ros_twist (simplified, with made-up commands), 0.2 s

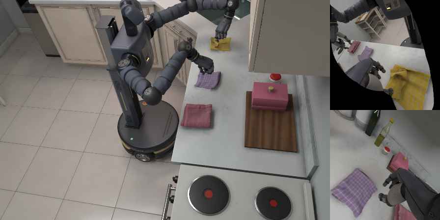R 526 -152 1037, 5 1 -100, 99 12 5, 12, tips 15 28 125, 15 66 126, 7 44 74, -10 40 66, -22 39 60. L 561 227 994, 5 8 -100, 52 85 9, 34, tips 15 -13 124, 15 -80 125, 6 -44 74, -10 -40 66, -21 -39 60. Base. Camera 714 -1357 2196, -24 60 -77, 96 24 -11

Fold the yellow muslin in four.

right_twist: {linear: {x: 0.000, y: 0.000, z: 0.000}, angular: {x: 0.00, y: 0.00, z: 0.00}}
right_gripper: {position: 0.012}
right_thumb: {thumb_x: 0.000, thumb_y: 0.000, thumb_z: 0.000}
right_index: {index_x: 0.000, index_y: 0.000, index_z: 0.000}
right_middle: {middle_x: 0.000, middle_y: 0.000, middle_z: 0.000}
right_ring: {ring_x: 0.000, ring_y: 0.000, ring_z: 0.000}
right_little: {little_x: 0.000, little_y: 0.000, little_z: 0.000}
left_twist: {linear: {x: -0.022, y: -0.015, z: 0.009}, angular: {x: 0.07, y: -0.03, z: -0.57}}
left_gripper: {position: 0.034}
left_thumb: {thumb_x: 0.000, thumb_y: 0.000, thumb_z: 0.000}
left_index: {index_x: 0.000, index_y: 0.000, index_z: 0.000}
left_middle: {middle_x: 0.000, middle_y: 0.000, middle_z: 0.000}
left_ring: {ring_x: 0.000, ring_y: 0.000, ring_z: 0.000}
left_little: {little_x: 0.000, little_y: 0.000, little_z: 0.000}
cmd_vel: {linear: {x: 0.000, y: 0.000}, angular: {z: 0.00}}
